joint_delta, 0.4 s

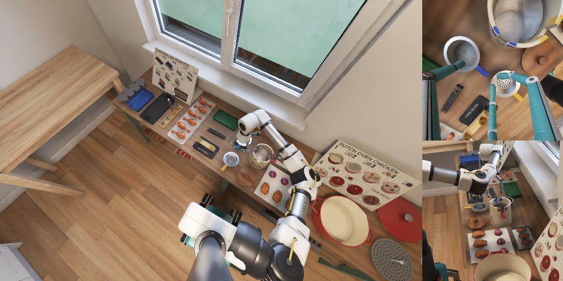R joints 68 12 -74 80 -114 97 60, 509 71 123, -1 -2 -100, -100 -5 1, 62, tips 0 -76 199, 15 9 199, -15 9 199. Torso joints 420. Camera 40 25 1143, 37 21 -90, 48 -88 0

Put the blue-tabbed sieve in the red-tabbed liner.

R472477502468471469598499t500499500i500500500m500500500
